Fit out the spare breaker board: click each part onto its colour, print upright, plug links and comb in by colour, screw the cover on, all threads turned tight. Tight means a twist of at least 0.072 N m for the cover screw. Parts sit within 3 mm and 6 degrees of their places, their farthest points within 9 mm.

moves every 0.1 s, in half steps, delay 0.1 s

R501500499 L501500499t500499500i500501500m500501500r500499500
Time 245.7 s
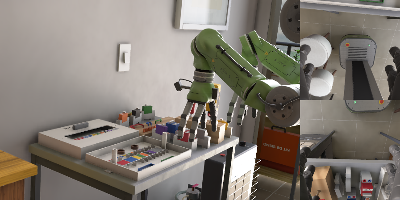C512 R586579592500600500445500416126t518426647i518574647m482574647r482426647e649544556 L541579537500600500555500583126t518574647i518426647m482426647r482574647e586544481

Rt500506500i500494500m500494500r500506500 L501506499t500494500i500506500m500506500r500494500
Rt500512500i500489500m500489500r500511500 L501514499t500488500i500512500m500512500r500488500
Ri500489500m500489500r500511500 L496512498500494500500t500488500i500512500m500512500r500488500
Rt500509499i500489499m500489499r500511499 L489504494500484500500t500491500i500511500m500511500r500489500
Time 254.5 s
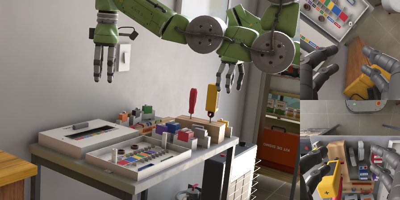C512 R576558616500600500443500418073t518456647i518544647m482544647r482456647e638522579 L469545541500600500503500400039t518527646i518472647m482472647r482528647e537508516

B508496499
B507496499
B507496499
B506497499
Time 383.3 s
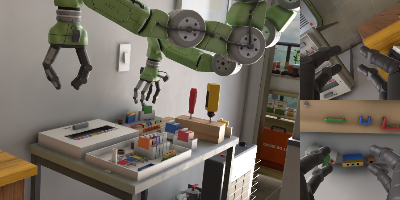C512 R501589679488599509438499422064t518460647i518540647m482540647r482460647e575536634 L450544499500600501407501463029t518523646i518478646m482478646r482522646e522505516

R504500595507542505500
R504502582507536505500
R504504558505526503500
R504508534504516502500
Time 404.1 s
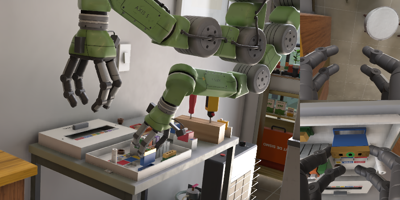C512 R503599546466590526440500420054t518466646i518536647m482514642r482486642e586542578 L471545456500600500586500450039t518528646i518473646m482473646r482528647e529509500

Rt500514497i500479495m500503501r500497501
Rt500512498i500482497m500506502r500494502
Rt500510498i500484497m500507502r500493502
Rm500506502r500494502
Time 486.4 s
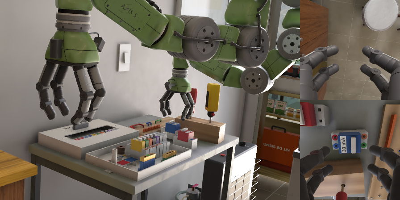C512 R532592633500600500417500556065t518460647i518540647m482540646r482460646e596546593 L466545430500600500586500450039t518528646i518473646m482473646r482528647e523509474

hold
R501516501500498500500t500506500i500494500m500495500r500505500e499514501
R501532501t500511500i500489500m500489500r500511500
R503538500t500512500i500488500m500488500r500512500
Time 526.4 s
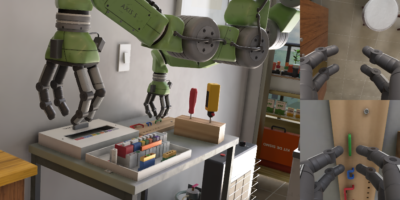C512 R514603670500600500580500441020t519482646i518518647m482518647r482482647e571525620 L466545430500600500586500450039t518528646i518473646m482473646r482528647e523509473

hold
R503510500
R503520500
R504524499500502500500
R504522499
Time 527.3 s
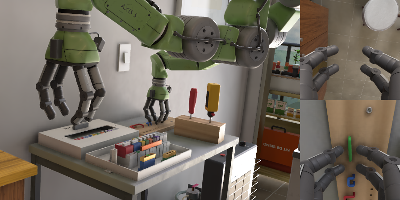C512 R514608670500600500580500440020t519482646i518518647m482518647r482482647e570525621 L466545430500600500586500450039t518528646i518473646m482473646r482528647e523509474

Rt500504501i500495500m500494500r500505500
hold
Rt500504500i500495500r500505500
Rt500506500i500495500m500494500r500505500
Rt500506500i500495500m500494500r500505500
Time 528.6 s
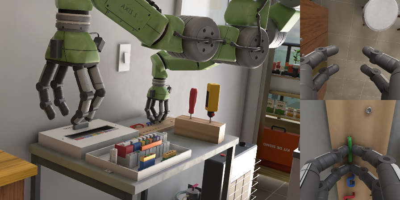C512 R514608670500600500580500440000t519492646i518509646m482504646r482494646e570525621 L466545430500600500586500450039t518528646i518473646m482473646r482528647e523509474

hold
R503484500
R503468497500498500500
R501460477500492500500
R500462455500484500500
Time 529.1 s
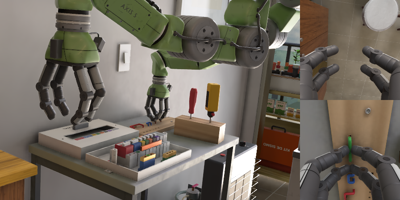C512 R514604669500600500581500441000t519492646i518509646m482504646r482494646e572526618 L466545430500600500586500450039t518528646i518473646m482473646r482528647e523509473

R498468429500474500500
R497474412500468500500
R494478401499464499500
R493480396499462499500
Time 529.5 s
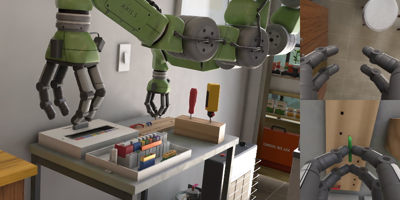C512 R513597653500600501591501458000t519492646i518509646m482504646r482494646e577530607 L466545430500600500586500450039t518528646i518473646m482473646r482528647e523509474

R495480395497462500500
R495480395497462500500
R495480395499462499500
R493482393499462499500
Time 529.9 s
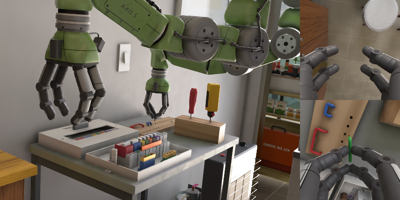C512 R511593631500600501599500485000t519492646i518509646m482504646r482494646e582532596 L466545430500600500586500450039t518528646i518473646m482473646r482528647e523509474

R495480395497462500500
R495480395497462500500
R495480395500462500500
R495480395499462501500
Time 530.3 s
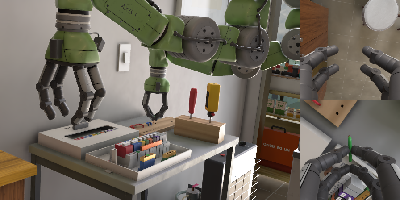C512 R510589608500600501599500513000t519492646i518509646m482504646r482494646e585532587 L466545430500600500586500450039t518528646i518473646m482473646r482528647e523509474

R495480395497462500500
R493480396499462499500
R493480396499462499500
R495480398497462500500
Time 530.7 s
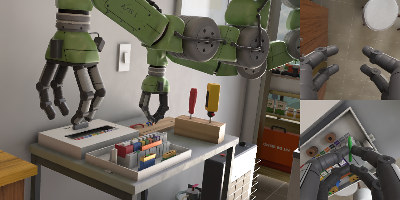C512 R508585585500600501591499541000t519492646i518509646m482504646r482494646e584531581 L466545430500600500586500450039t518528646i518473646m482473646r482528647e523509474

R495478395499462501500
R495480395499462501500
R495484398497464500500
R494492403497466500500
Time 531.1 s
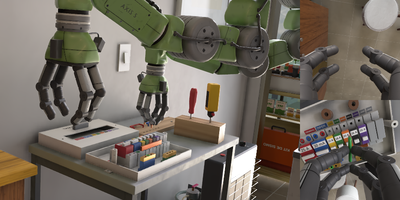C512 R506581563500600501576499565000t519492646i518509646m482504646r482494646e581528574 L466545430500600500586500450039t518528646i518473646m482473646r482528647e523509474

R496514418500470500500e483488469 Le499502499
R498536435500476500500
R499552460499484501500
R501558483
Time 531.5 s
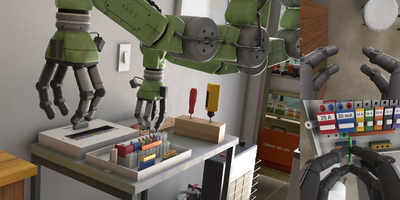C512 R505585546501600501561499579000t519492646i518509646m482504646r482494646e578528568 L466545430500600500586500450039t518528646i518473646m482473646r482528647e523509474

R503550497
R504536502
R504518502
hold
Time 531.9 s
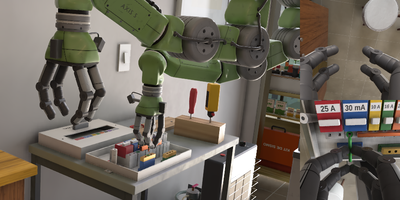C512 R505595545501600501560499580000t519492646i518509646m482504646r482494646e579531568 L466545430500600500586500450039t518528646i518473646m482473646r482528647e523509474

R503500500
hold
hold
hold
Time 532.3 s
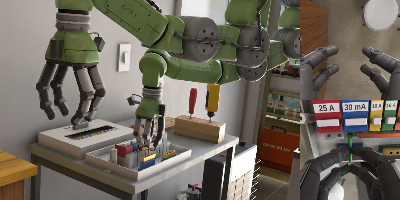C512 R505595545500600500560500580000t519492646i518509646m482504646r482494646e579531568 L466545430500600500586500450039t518528646i518473646m482473646r482528647e523509474

R501500501503498497500
R501502501507498493500
R500502500
R501502499
R504504502
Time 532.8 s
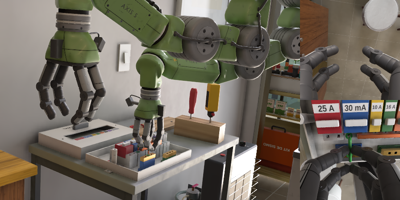C512 R505596545503600504560495580000t519492646i518509646m482504646r482494646e576530567 L466545430500600500586500450039t518528646i518473646m482473646r482528647e523509474

R504504502
R504506502
R503506500
R503508500
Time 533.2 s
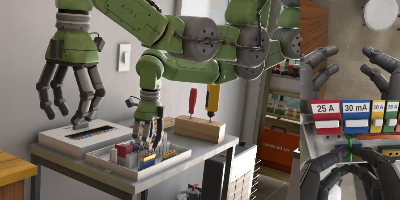C512 R505597545503600504560495580000t519493646i518509646m482504646r482494646e576530567 L466545430500600500586500450039t518528646i518473646m482473646r482528647e523509474

R503508500
hold
hold
hold
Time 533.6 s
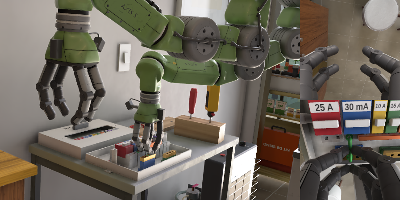C512 R505599545503600504560495580000t519493646i518509646m482504646r482494646e576531567 L466545430500600500586500450039t518528646i518473646m482473646r482528647e523509474

R503504500e499514499
R503510500e497516500
R504514502e499510499
R503512500e499502499
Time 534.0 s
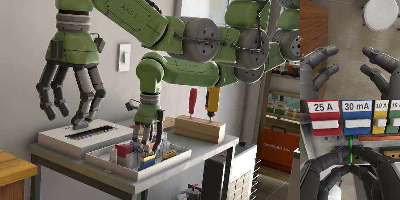C512 R505600545503600504560495580000t519496645i518503644m482504646r482494646e577533567 L466545430500600500587500450039t518528646i518473646m482473646r482528647e523510474

Rr500518491e499500499
hold
hold
hold
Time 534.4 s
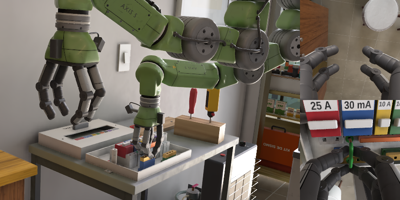C512 R505602545503600504560495580000t519494646i518505645m482504646r482494646e577533567 L466545430500600500586500450039t518528646i518473646m482473646r482528647e523510474

R501496501r500517491
Rt500506496i500491495m500489494r500511494
R500496500t500495500i500504500m500503499r500498499
Rt500488501i500513502m500513501r500489501
R503496500t500488501i500514502m500514501r500488501
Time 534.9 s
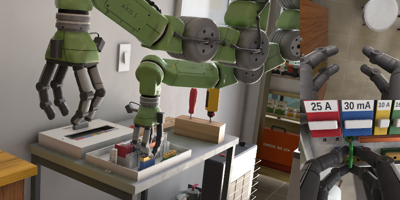C512 R505601545503600504560495580000t519492645i518506645m482506645r482492645e576533567 L466545430500600500586500450039t518528646i518473646m482473646r482528647e523510474

hold
R503496500
R503496500
R503496500t500501500i500499500m500500501r500500501
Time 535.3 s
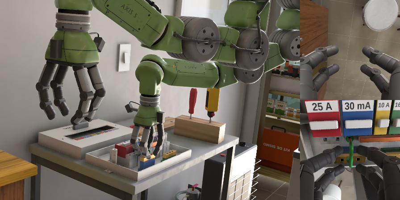C512 R505601545503600504560495580022t519481646i518519647m482518647r482482646e576533567 L466545430500600500586500450039t518528646i518473646m482473646r482528647e523510474

R503496500i500499500m500499500r500501500
Rm500499500r500501500
hold
hold
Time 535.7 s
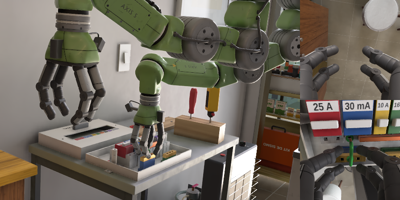C512 R505600545503600504560495580020t519482646i518518647m482518647r482482647e576533567 L466545430500600500586500450039t518528646i518473646m482473646r482528647e523510474

R506484500
R509470498
R510466496
R509474498
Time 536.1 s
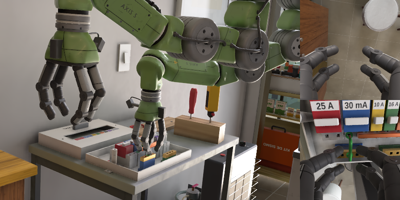C512 R506596544503600504560495580020t519482646i518518647m482518647r482482647e578532567 L466545430500600500586500450039t518528646i518473646m482473646r482528647e523510474

R507484499
hold
hold
hold
hold
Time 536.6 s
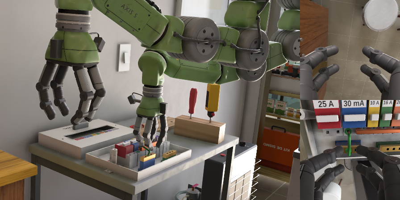C512 R506594544503600504560495580020t519482646i518518647m482518647r482482647e578531567 L466545430500600500586500450039t518528646i518473646m482473646r482528647e523510474

Rt500502500i500497500m500497500r500503500
Rt500504500i500495500m500494500r500505500
Rt500504500r500505500
Rt500504500i500495500m500494500r500505500
Rt500504500i500495500m500494500r500505500
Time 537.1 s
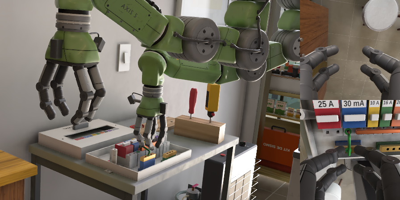C512 R506594544503600504560495580011t519486646i518513647m482512647r482487647e578531567 L466545430500600500586500450039t518528646i518473646m482473646r482528647e523510474

Rt500504500i500495500m500494500r500505500
Rt500504500i500495500m500494500r500505500
Rt500504501i500495500m500495500r500505500
Rt500504501i500495500r500505500
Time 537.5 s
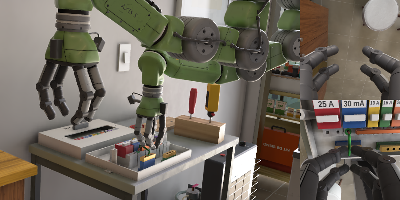C512 R506594544503600504560495580001t519491647i518508647m482506647r482492647e578531567 L466545430500600500586500450039t518528646i518473646m482473646r482528647e523510474

Rt500505500
Rt500504498i500494498m500493497r500508497
Rt500509496i500487494m500487494r500514494
Rt500504498i500493497m500493497r500507497
Ri500493497m500493497r500507497
R503504500r500507497
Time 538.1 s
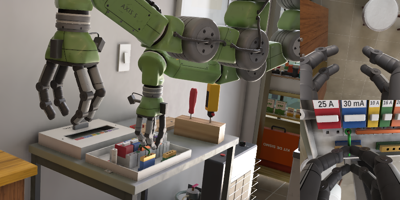C512 R506594544503600504560495580000t519494647i518506647m482506647r482494647e578531567 L466545430500600500586500450039t518528646i518473646m482473646r482528647e523510474

R503508500i500494497r500507497
R503508500
R500506500m500494497r500506497
R500506500t500505497i500492496m500490495r500510495
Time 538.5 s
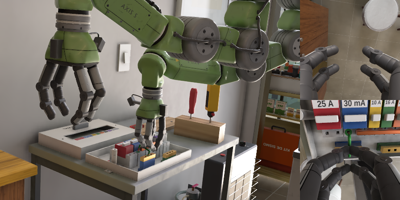C512 R506596544503600504560495580000t519494647i518504646m482506647r482494647e578532567 L466545430500600500586500450039t518528646i518473646m482473646r482528647e523510474

R500504503
R500502503t500506497i500491496m500489495r500511495
R500502503t500507497i500490496m500488495r500512495
R500502503m500486494
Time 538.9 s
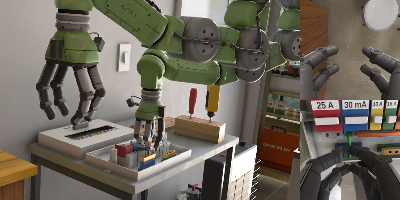C512 R506597544503600504559495580000t519494646i518504646m482506647r482494647e577532567 L466545430500600500586500450039t518528646i518473646m482473646r482528647e523510474

R501502501t500506498i500492497m500487495r500511496
R501502501i500490496m500488495r500512495
Rt500508497i500488495m500487494r500514494
Rt500506497i500492496m500490495r500511495
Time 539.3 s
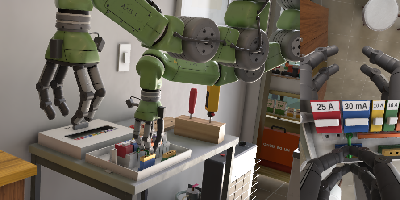C512 R505597545503600504560495580000t519494647i518504646m482505648r482494647e577532567 L466545430500600500586500450039t518528646i518473646m482473646r482528647e523510474

hold
Ri500490495m500489494r500512494
R504504502t500509496i500487494m500486493r500515493
R503508503t500507497i500489495m500487494r500513494
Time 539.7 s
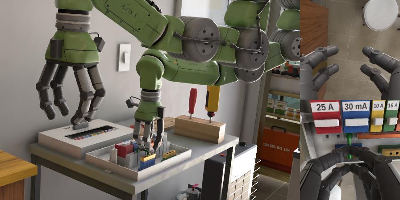C512 R505597545503600504560495580000t519494646i518504646m482506647r482494647e577532567 L466545430500600500586500450039t518528646i518473646m482473646r482528647e523510474

R505512503t500508496i500488494m500486493r500514493
R505512503t500507497i500490495m500486494r500512494
R507516502t500505497i500492496m500487495r500510495
R507520502i500492497
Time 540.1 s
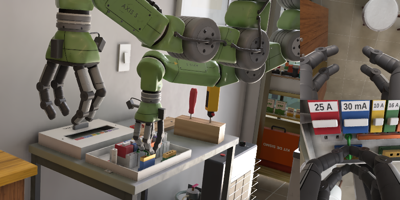C512 R505598545502600504560496580000t519495646i518504645m482505647r482494647e577532567 L466545430500600500586500450039t518528646i518473646m482473646r482528647e523510474

R507520502t500505498
hold
hold
R505508503t500503499i500496499m500494498r500506498
R504498502t500500499i500499500m500500501r500501500
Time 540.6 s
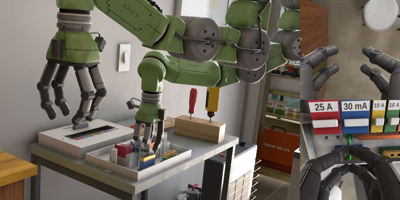C512 R505598545501600504560496580000t519494646i518504645m482505648r482493647e577533567 L466545430500600500586500450039t518528646i518473646m482473646r482528647e523510474

R501486501t500499500i500501500m500501500r500499500
R501476501t500498500i500502500m500502500r500498500
R503480500t500492500i500508500m500509498r500493499
Ri500509500m500510498r500492499
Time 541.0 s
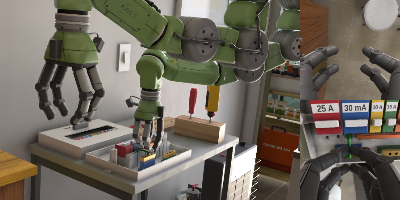C512 R505596545503600504560495580000t519492646i518506646m482507648r482491648e577531567 L465545430500600500586500450039t518528646i518473646m482473646r482528647e523510474

Rt500494500i500508501m500508499
Ri500505501r500496500
R501498501r500499500
hold
